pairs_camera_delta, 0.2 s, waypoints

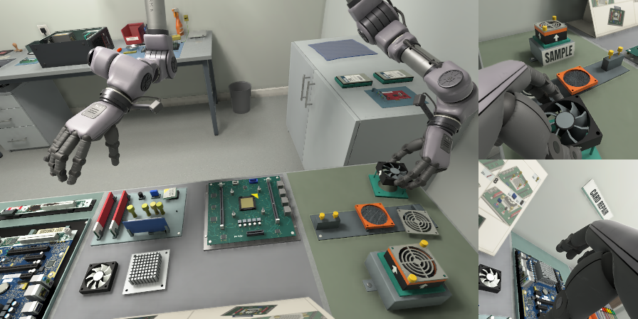R -310 18 521, -25 91 34, -32 25 -92, 96, tips 15 -12 123, 26 105 124, 5 106 125, -16 106 122, -40 102 103. L 416 33 645, -48 60 64, 15 -66 73, 60, tips 17 -10 124, 24 -85 125, 5 -85 125, -12 -43 55, -28 -40 51. Base. Camera 536, -7 -75 -65

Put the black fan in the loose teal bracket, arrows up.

R: position x=+0 y=+0 z=+0 | L: position x=+0 y=+5 z=+5 grip=-14 thumb thumb_x=+0 thumb_y=-18 thumb_z=-2 index index_x=-1 index_y=+10 index_z=-1 middle middle_x=+0 middle_y=+10 middle_z=-1 ring ring_x=+0 ring_y=+0 ring_z=+0 little little_x=+0 little_y=+0 little_z=+0 | base forward=+0 left=+0 turn_left=+0.0
